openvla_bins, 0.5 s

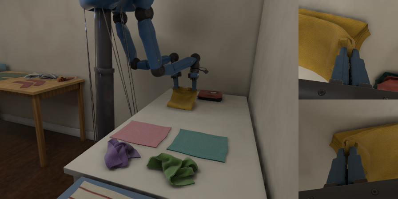R 341 -85 1605, 2 97 26, -35 25 -90, 8. L 212 -101 1652, 11 97 23, 36 -25 90, 8. Base. Camera 1287, 2 -96 -28

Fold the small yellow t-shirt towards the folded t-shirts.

126 139 140 105 127 137 18 127 139 140 104 125 136 19 128 128 128
